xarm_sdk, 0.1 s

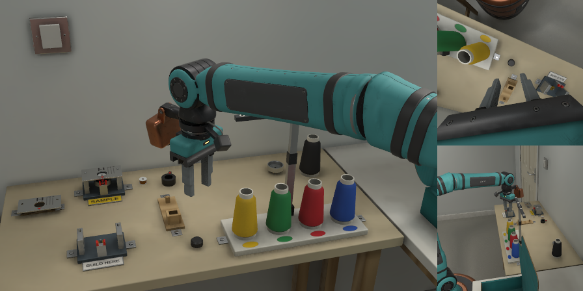R 602 117 158, -1 0 -100, -29 96 0, 42. Camera -184 581 734, 74 -48 -47, -54 -84 1
arm.set_servo_cartesian([602.4, 116.9, 158.1, 180.0, -0.5, -162.9])
arm.set_gripper_position(326)

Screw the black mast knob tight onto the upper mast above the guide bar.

arm.set_servo_cartesian([602.2, 122.1, 84.8, 180.2, -0.1, -143.4])
